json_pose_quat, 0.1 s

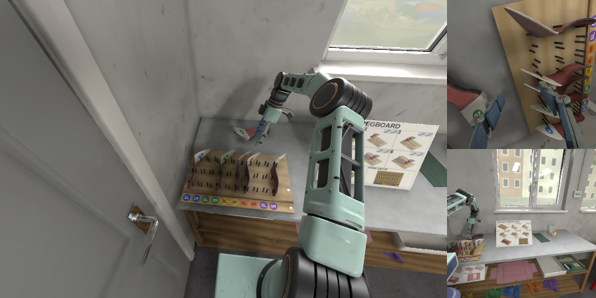R 633 40 129, -20 25 -95, -98 -2 20, 74. Base. Head 6 49. Camera -2 143 762, 66 7 -75, 10 -99 0
{"arm": {"position": [0.633, 0.040, 0.129], "rotation": [0.019, -0.697, 0.699, 0.160], "gripper": 0.074}, "base": [0.000, 0.000, 0.000], "head": [0.101, 0.852]}

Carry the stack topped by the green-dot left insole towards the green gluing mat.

{"arm": {"position": [0.649, 0.039, 0.131], "rotation": [0.000, -0.598, 0.792, 0.125]}, "head": [0.098, 0.850]}
